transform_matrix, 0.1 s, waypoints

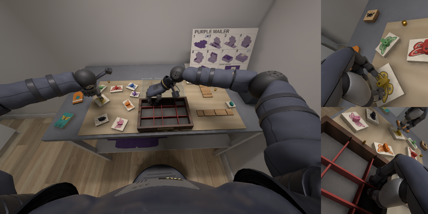R 501 12 32, -2 8 -100, 2 100 8, 0, tips 15 40 124, 23 52 126, 7 53 125, -10 42 56, -22 42 51. L 554 323 56, 0 -1 -100, -71 -70 1, 14, tips 15 -26 124, 15 -66 126, 6 -44 74, -10 -40 66, -21 -39 60. Base. Camera 123 -4 523, 58 -4 -81, -6 -100 0
right matrix: -1.000 0.021 -0.020 0.501 0.020 0.996 0.083 0.012 0.022 0.083 -0.996 0.032; gripper: 0.000; thumb: 0.015 0.040 0.124; index: 0.023 0.052 0.126; middle: 0.007 0.053 0.125; ring: -0.010 0.042 0.056; little: -0.022 0.042 0.051
left matrix: 0.700 -0.714 -0.003 0.554 -0.714 -0.700 -0.007 0.323 0.003 0.006 -1.000 0.056; gripper: 0.014; thumb: 0.015 -0.026 0.124; index: 0.015 -0.066 0.126; middle: 0.006 -0.044 0.074; ring: -0.010 -0.040 0.066; little: -0.021 -0.039 0.060
base: 0.000 0.000 0.000

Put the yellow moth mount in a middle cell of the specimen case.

right matrix: -1.000 0.022 -0.021 0.501 0.020 0.996 0.082 0.011 0.023 0.082 -0.996 0.032; thumb: 0.016 0.048 0.122; index: 0.023 0.047 0.125; middle: 0.006 0.050 0.124; little: -0.021 0.042 0.051
left matrix: 0.695 -0.719 -0.002 0.555 -0.719 -0.695 0.003 0.323 -0.003 -0.001 -1.000 0.048; gripper: 0.009; thumb: 0.015 -0.031 0.124; index: 0.015 -0.061 0.126; middle: 0.006 -0.043 0.073; little: -0.021 -0.039 0.059
